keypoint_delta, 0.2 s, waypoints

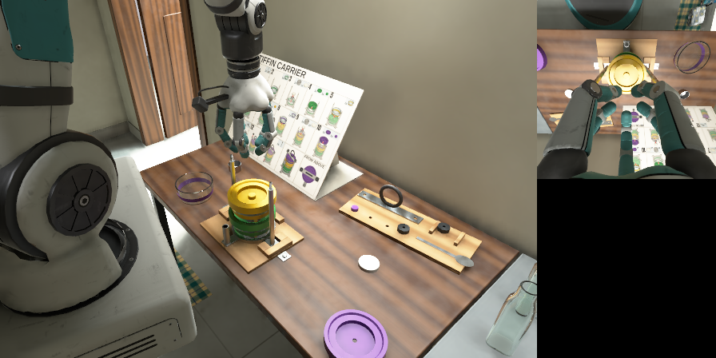R -52 390 679, 0 100 0, 26 0 97, 34, tips 0 -25 147, 24 -8 147, 15 20 146, -15 20 147, -24 -8 147. Base. Camera 1384, -2 57 82, 100 3 0

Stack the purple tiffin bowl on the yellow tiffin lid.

R486503512496500490502500511t500493500i507498500m504506500r496506500l493498500 B500500500
